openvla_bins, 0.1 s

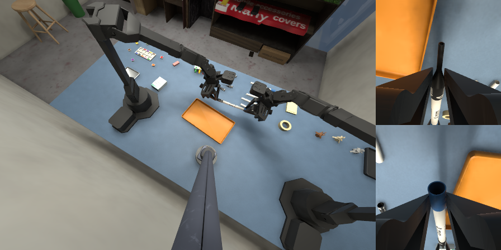R 284 -77 612, -43 11 90, -44 84 -31, 13. L 146 -138 642, 44 55 71, 44 -82 37, 10. Camera 642, 0 -36 -93

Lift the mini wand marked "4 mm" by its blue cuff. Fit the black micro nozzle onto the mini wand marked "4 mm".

129 128 128 128 128 128 35 129 127 128 128 129 128 22
